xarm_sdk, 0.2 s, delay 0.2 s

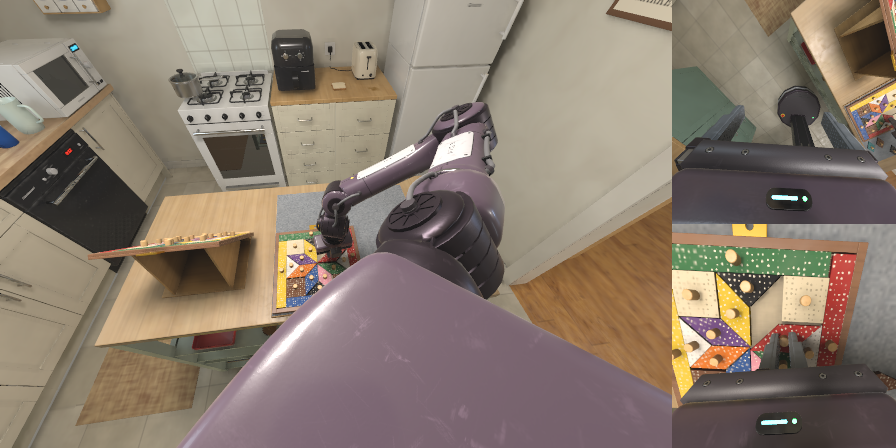R 318 -383 51, 12 -11 -99, -67 -74 0, 13. L 511 222 452, 0 0 -100, 0 -100 0, 110. Base. Head -57 52. Camera 96 -64 719, 33 -51 -79, -84 -54 0
right.set_servo_cartesian([317.9, -383.2, 50.8, -179.9, -9.6, -42.2])
right.set_gripper_position(97)
left.set_servo_cartesian([510.7, 222.3, 451.6, -180.0, 0.1, 0.0])
left.set_gripper_position(850)
base.move(0.0, 0.0, 0.0)
head.move(-57.0, 52.3)

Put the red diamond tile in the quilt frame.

right.set_servo_cartesian([315.0, -383.8, 42.4, -180.0, -10.0, -42.2])
right.set_gripper_position(59)
left.set_servo_cartesian([510.3, 222.3, 451.7, -180.0, 0.1, 0.0])
base.move(-0.1, -0.2, 0.0)
